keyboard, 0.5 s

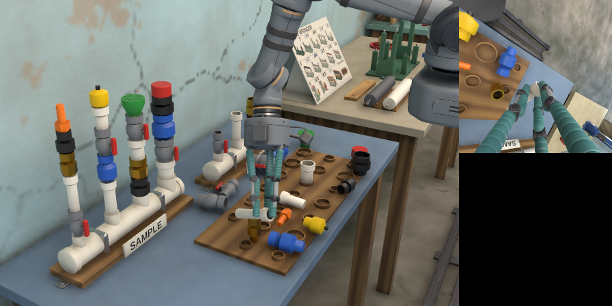R 80 602 975, -2 88 -48, 68 -34 -65, 25. Base. Camera 1504, 0 43 90, 100 0 0

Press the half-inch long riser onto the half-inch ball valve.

> a12 r23 w45 k8 e19 l4 x25
